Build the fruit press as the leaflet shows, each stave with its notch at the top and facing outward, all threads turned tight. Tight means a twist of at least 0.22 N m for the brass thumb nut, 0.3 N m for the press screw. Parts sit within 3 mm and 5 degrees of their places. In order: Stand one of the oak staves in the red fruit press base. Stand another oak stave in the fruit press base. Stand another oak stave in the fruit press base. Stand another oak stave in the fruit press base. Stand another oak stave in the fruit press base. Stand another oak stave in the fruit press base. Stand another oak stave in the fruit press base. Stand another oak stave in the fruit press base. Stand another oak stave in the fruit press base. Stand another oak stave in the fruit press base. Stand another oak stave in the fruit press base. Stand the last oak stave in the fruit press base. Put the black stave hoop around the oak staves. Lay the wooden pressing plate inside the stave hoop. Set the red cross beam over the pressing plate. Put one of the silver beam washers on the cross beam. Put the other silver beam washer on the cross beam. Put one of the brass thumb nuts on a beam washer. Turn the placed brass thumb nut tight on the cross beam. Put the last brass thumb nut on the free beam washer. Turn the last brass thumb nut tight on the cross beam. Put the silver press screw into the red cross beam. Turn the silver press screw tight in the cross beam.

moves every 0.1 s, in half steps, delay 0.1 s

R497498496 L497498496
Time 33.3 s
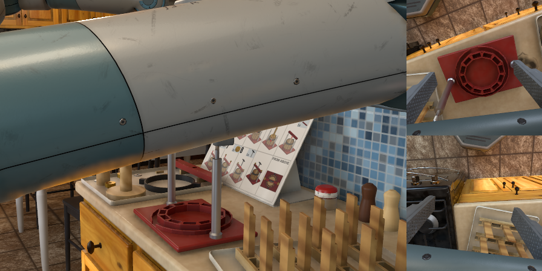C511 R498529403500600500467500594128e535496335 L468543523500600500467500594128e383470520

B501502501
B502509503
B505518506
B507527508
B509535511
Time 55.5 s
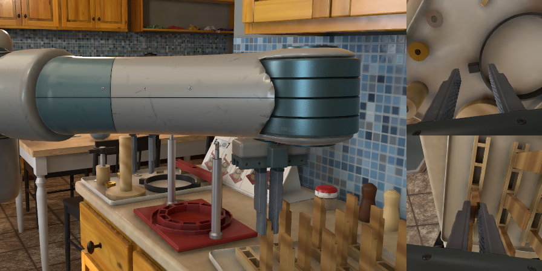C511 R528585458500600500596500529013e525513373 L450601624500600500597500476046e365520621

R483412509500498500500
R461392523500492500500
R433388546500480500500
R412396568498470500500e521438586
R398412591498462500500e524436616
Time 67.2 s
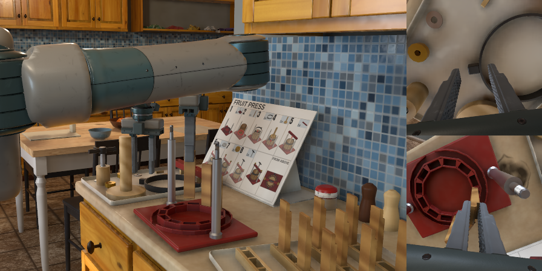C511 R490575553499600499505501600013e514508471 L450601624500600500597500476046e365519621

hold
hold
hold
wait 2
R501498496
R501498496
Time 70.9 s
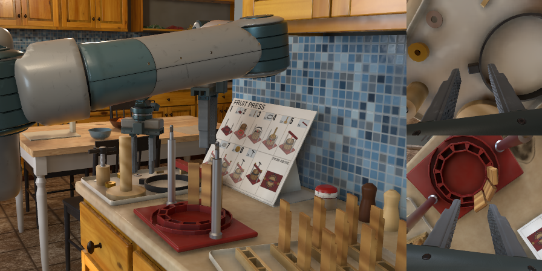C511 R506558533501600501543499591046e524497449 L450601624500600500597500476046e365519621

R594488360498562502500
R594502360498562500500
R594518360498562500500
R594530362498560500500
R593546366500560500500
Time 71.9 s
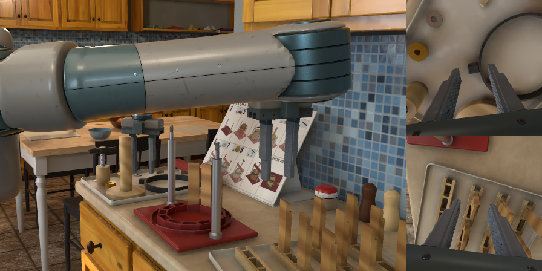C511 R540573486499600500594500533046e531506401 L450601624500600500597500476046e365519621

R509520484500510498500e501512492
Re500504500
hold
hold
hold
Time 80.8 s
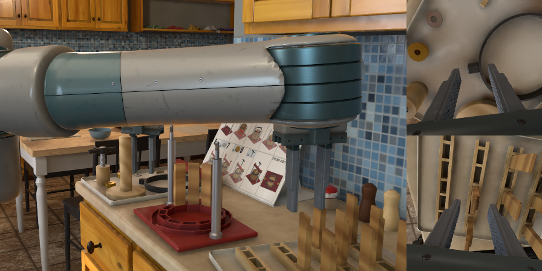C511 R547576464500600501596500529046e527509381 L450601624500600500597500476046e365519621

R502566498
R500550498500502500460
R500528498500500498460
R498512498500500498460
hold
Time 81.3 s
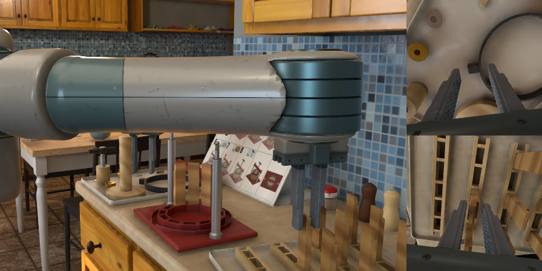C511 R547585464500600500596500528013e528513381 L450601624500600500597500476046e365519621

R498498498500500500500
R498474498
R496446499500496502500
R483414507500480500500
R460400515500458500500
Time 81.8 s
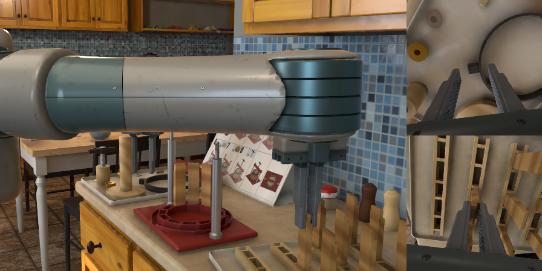C511 R547579464500600500595500531013e527511381 L450601624500600500597500476046e365519621

R425400533500436500500e505454532
R395412551500422500500e508454547
R373430566498414500500e512456571
R361448579498410500500
R357460589498408502500
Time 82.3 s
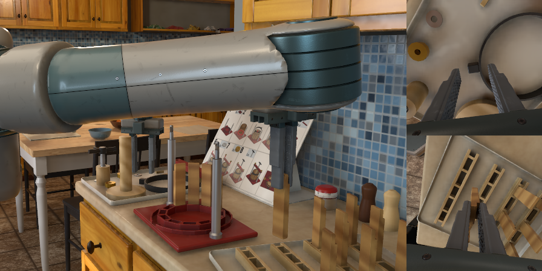C511 R528563474501600500569499572013e529502390 L450601624500600500597500476046e365519621

R358470595500408502500
R364476605500408502500e509480636
R367482610500406502500e503482648
R374486619500406502500e494486663
R380492626500408502500e486494667
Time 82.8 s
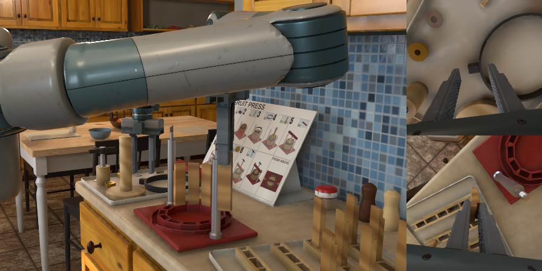C511 R502559495500600499513500599013e530498416 L450601624500600500597500476046e365519621

R389498633500408502500e475502673
R396506638502408502500e466508668
R407518642502408502500e457520666
R417530644502408500500
R433550643502408500500
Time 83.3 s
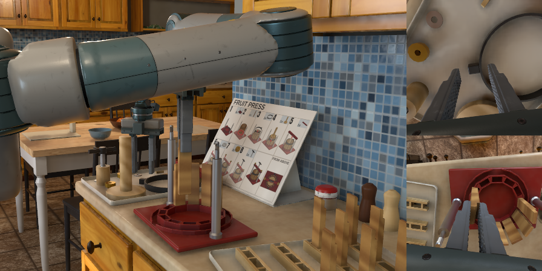C511 R482560523500600499452501588013e524499449 L449601624500600500597500476046e365519621

R446570637502410500500
R466580611504426499500
R482580582504444499500
R494558546504466499500
R499534520
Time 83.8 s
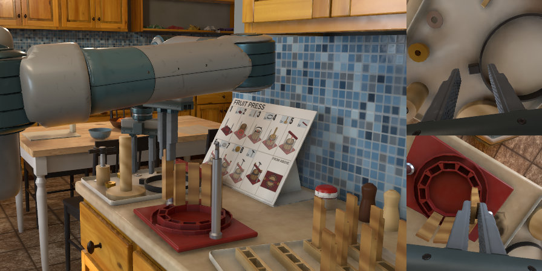C511 R475574544500600499417500556013e515509469 L449601624500600500597500476046e365519621

hold
hold
hold
hold
hold
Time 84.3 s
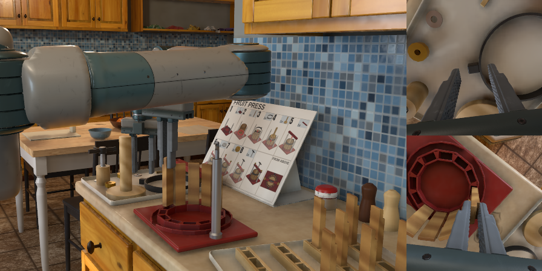C511 R475576545500600500416500554013e515511470 L449601624500600500597500476046e365519621

R499498496
R499498494
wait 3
R501500494
R503504493
R503510493
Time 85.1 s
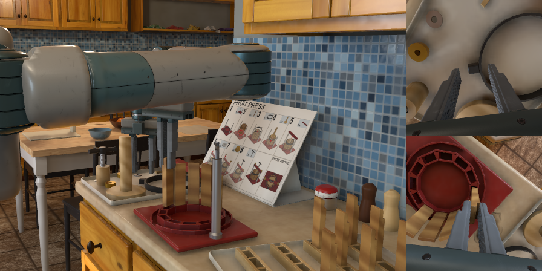C511 R475577545500600500416500554013e515511469 L449601624500600500597500476046e365519621

R501518494
R499526496
R499532496
R500526498
hold
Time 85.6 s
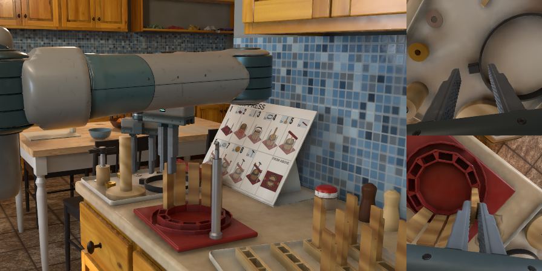C511 R476582544500600500416500554013e516514469 L449601624500600500597500476046e365519621

hold
hold
R499500496500500500517
hold
hold
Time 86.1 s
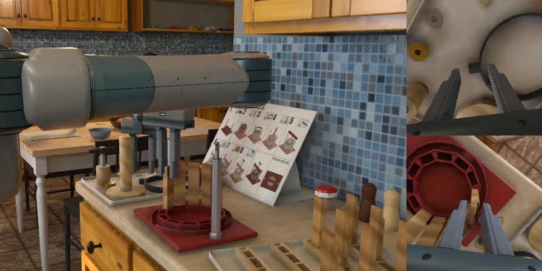C511 R476582544500600500416500554030e516515469 L449601624500600500597500476046e365519621

hold
R497478496502500500516
R499442496
R504406487500512500500
R515380469500534500500
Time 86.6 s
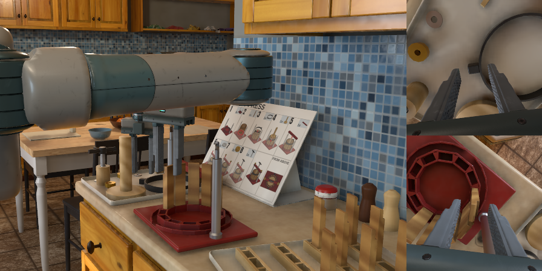C511 R476576544500600500416499555046e516511469 L450601624500600500597500476046e365519621

R530376440500554500500
R549382408500568500500
R567400383500574500500
R581418366498578500500e548448366
R589436357498580500500e546458352
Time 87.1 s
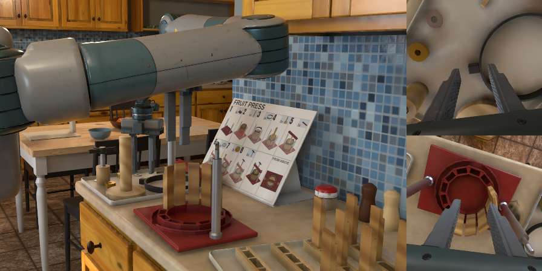C511 R486555528500600501446499584046e523497451 L450601624500600500597500476046e365519621

R595450354498580500500e540468343
R599464355498580500500e533478338
R605474356498580500500
R611486357498580500500
R616496358498580500500
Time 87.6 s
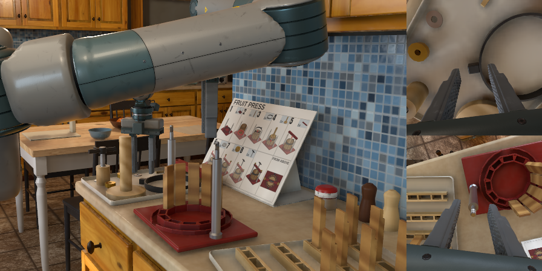C511 R505548501500600500497500600046e529493420 L449601624500600500597500476046e365519621

R616508360500578500500
R616516362500578500500e495524351
R614526363500578500500e487528356
R612532363498580500500e481528367
R610540363498580500500e477532376
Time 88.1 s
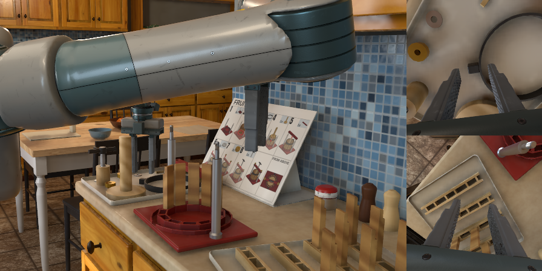C511 R528551474500600501549500587046e528497390 L450601624500600500597500476046e365519621

R609548366498580500500
R603560369500578498500
R598576374500578498500
R581592393500574498500
R561604418498566498500
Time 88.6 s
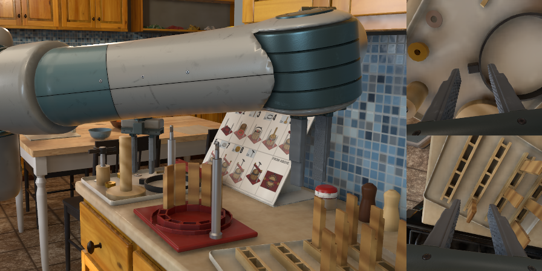C511 R548563450499600501586500550046e523506369 L450601624500600500597500476046e365519621

R538592447498550498500
R520560472500532498500
R506528489
hold
hold
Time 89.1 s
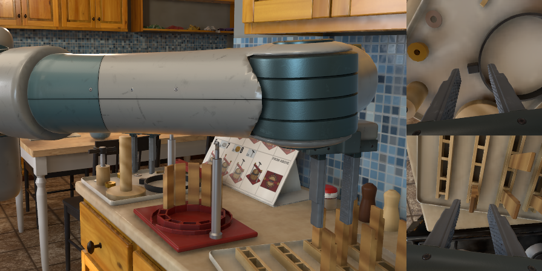C511 R553575443500600500596500529046e521511364 L450601624500600500597500476046e365519621

R498500498500500500500
hold
R498516498
R498546500e503510506
R498562500
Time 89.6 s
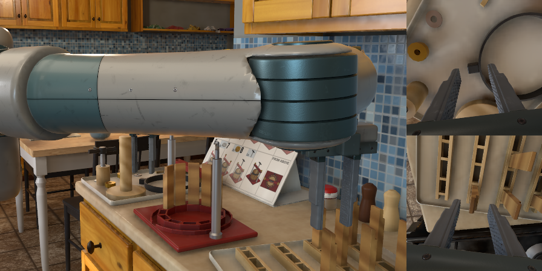C511 R553579443500600500596500529046e521512364 L450601624500600500597500476046e365519621

R498556500
R498538498500500500460
R498518498500500500460
R498508498500500500475
R498504498
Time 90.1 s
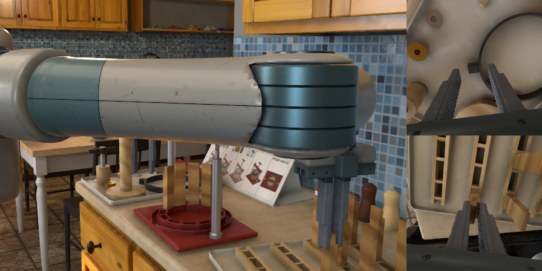C511 R553585444500600500596500529013e521514364 L450601624500600500597500476046e365519621

R498488498
R498462498
R494430501500492500500
R487404508500478500500
R470394525500456500500
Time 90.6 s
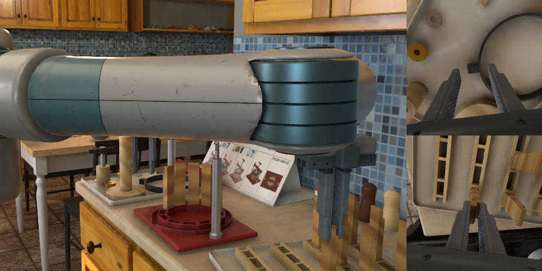C511 R553575444500600500594500535013e521511364 L450601624500600500597500476046e365519621

R444396552500434500500
R420406577500416500500e523458561
R401424596500404500500e528460578
R388442604498400500500e530462590
R379456610500398500500e530468602
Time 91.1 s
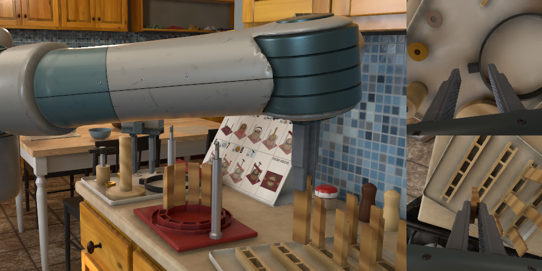C511 R539560458501600500564500576013e525503375 L450601624500600500597500476046e365519621

R373470611500396502500e529476611
R371480611500396502500e527482621
R371494611500396502500e524490630
R373508613500396502500e520498641
R378518616500396502500e515506648
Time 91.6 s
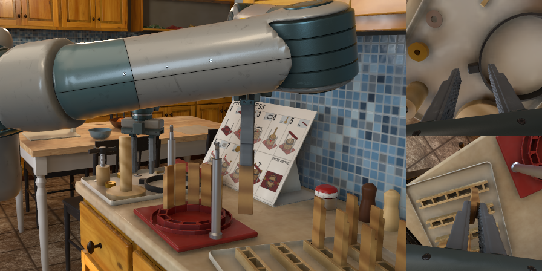C511 R515557481500600500500500600013e530499398 L450601624500600500597500476046e365519621

R383528622500396502500e509514657
R389534625502396502500e499518660
R394538628502396500500
R396540629502398500500
R399542631502398500500
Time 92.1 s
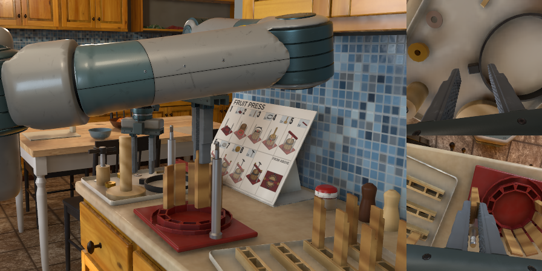C511 R493564505500600499435501576013e530502430 L450601624500600500597500476046e365519621

R403544632502398502500
R405548632502396502500
R415548620502404500500
R430548599502418500500
R451538569502440500500
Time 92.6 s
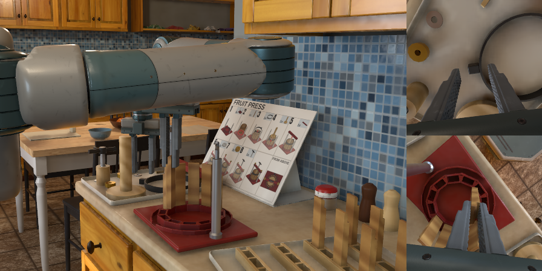C511 R476573531500600499402500519013e521510459 L449601624500600500597500476046e365519621

R474524537
R490510514502484500500
hold
hold
hold
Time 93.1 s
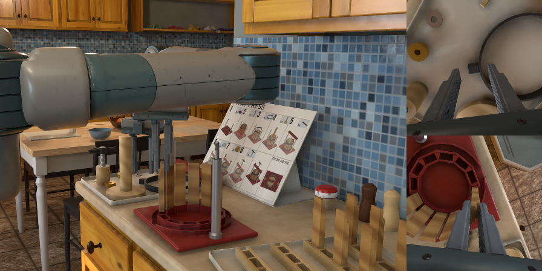C511 R472576536500600500400500504013e518512464 L450601624500600500597500476046e365519621

hold
hold
R500502498
R502506498
R502514498
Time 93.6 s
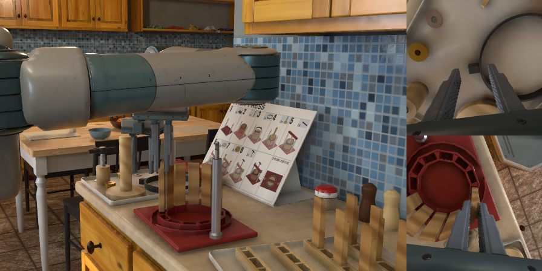C511 R473577536500600500400500504013e518512464 L449601624500600500597500476046e365519621

R500520498
R500528498
R500530498
R499524496
hold
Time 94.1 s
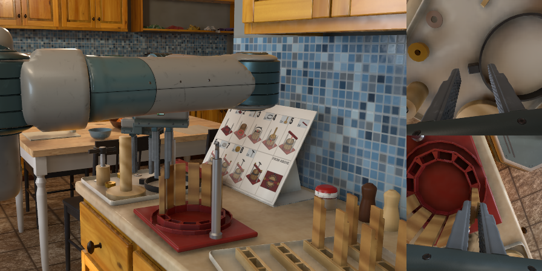C511 R473582536500600499400500504013e518516465 L450601624500600500597500476046e365519621

R499504496502500500500
hold
hold
hold
R500502498500500500517
hold
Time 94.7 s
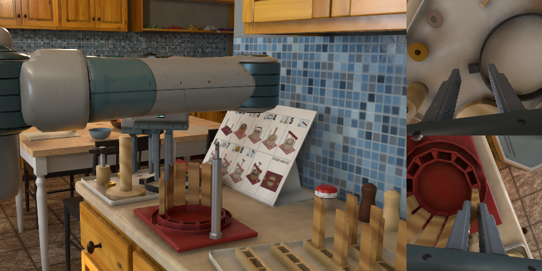C511 R473582536500600500400500504018e519516464 L449601624500600500597500476046e365519621

hold
hold
R499478496500500500516
R499444496
R498418488500520500500e501442494
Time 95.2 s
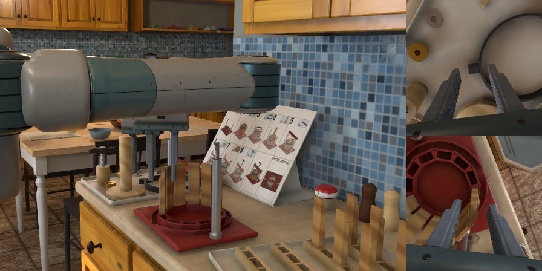C511 R473580536500600500400500504046e518515464 L450601624500600500597500476046e365519621

R496408474500556500500e504432485
R492416455500590500500e509438472
R489430435500612500500e515446459
R490446420500620500500
R493458410500624500500
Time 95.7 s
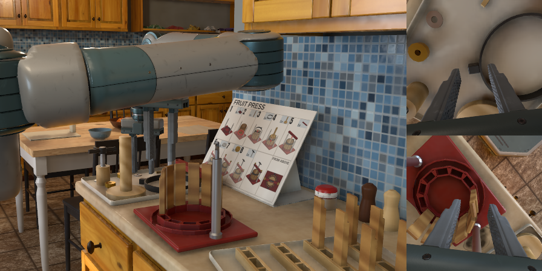C511 R472566529500600500412500548046e521502458 L449601624500600500597500476046e365519621

R498470405500626500500
R501480402500626500500
R508488403500626502500e523468419
R516494402498626502500
R524500405498626502500
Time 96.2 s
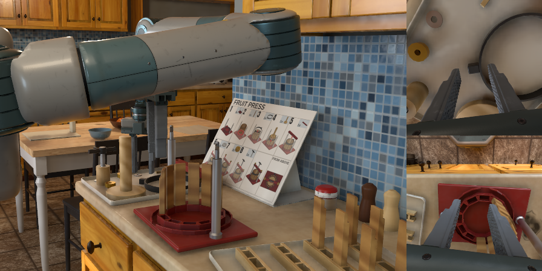C511 R472561510501600501486499599046e525495443 L449601624500600500597500476046e365519621

R533508407498626502500
R542514414498626500500
R551518420500624500500e517496398
R560522427500624500500e513500398
R568522436500624500500e511506401
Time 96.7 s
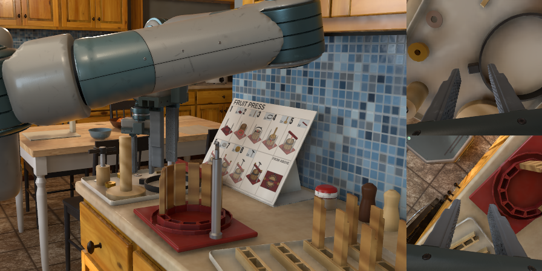C511 R481564494500600500565500576046e529493424 L450601624500600500597500476046e365519621

R573524443500626500500e508510407
R579524450500626500500e504512416
R584526457500626500500e501510423
R587524465500626500500
R589522473500624500500
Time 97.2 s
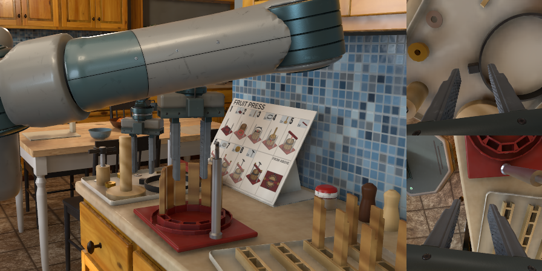C511 R496569485500600500600500501046e530495407 L450601624500600500597500476046e365519621

R592520478500624500500
R593518484500624498500
R593514488500626498500e499510470
R594512494500626498500e499504480
R595508498500626498500e498500490
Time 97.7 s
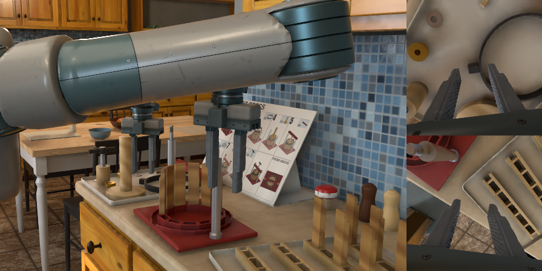C511 R513572482499600500573501432046e530498398 L450601624500600500597500476046e365519621

R596506504500624498500
R594504506500624498500
R595502510500624498500
R593502512500624498500e502496522
R594500514500626498500
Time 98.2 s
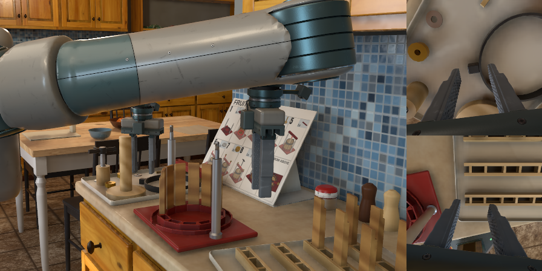C511 R531574483499600500498500400046e530498399 L450601624500600500597500476046e365519621

R594500516500626498500
R595498520502626498500
R593500521502624498500
R589504521500616498500
R581508521500598498500
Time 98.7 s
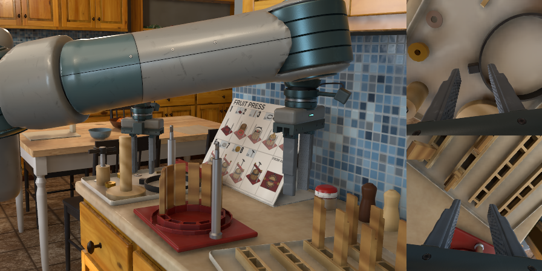C511 R550574487499600500423499436046e530498405 L450601624500600500597500476046e365519621

R564508515500572498500
R540506509502542498500
R519502503502520498500
hold
hold
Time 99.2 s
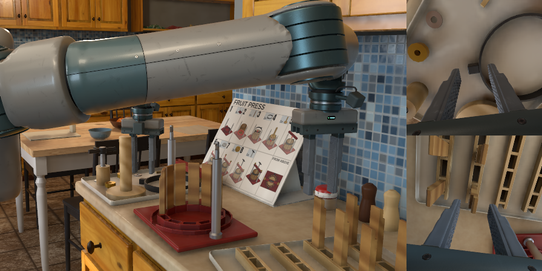C511 R560575490500600500404500471046e531499410 L450601624500600500597500476046e365519621

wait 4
R498498498
hold
hold
R498530498500502500500
R500560498500504500500e504524513
